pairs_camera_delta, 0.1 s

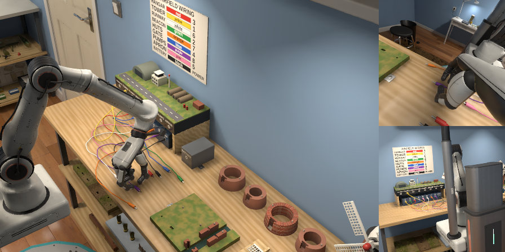R -207 237 1665, 19 91 38, -75 38 -54, 6, tips 25 47 154, 25 87 157, 9 62 105, -14 57 94, -30 55 85. Base. Camera 1181, 0 -81 -59

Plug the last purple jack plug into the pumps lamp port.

position x=+0 y=+10 z=+5 rotation rx=+0.2 ry=-0.4 rz=+0.0 grip=-4 thumb thumb_x=+0 thumb_y=+2 thumb_z=+1 index index_x=+0 index_y=-5 index_z=+0 middle middle_x=+0 middle_y=+0 middle_z=+0 ring ring_x=+0 ring_y=+0 ring_z=+0 little little_x=+1 little_y=+0 little_z=+0 | base forward=+0 left=+0 turn_left=+0.0
